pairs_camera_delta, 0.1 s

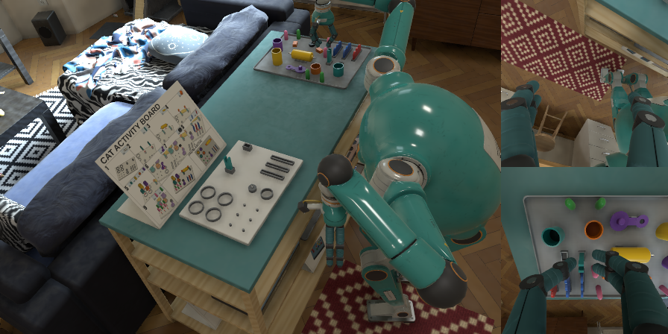R 301 -512 1804, 14 69 71, -88 -25 41, 22, tips 0 -20 146, 12 19 147, -12 19 147. L 208 167 1073, 14 68 72, 14 -74 66, 126, tips 0 75 145, 12 -74 147, -12 -74 147. Base. Camera 1923, -14 -68 -72

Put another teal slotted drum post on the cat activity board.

R: position x=+22 y=-14 z=+22 rotation rx=+1.0 ry=+2.8 rz=+2.7 grip=-1 thumb thumb_x=+0 thumb_y=+0 thumb_z=+0 index index_x=+0 index_y=+0 index_z=+0 middle middle_x=+0 middle_y=+0 middle_z=+0 | L: position x=+0 y=+0 z=+0 | base forward=+0 left=+0 turn_left=+0.0
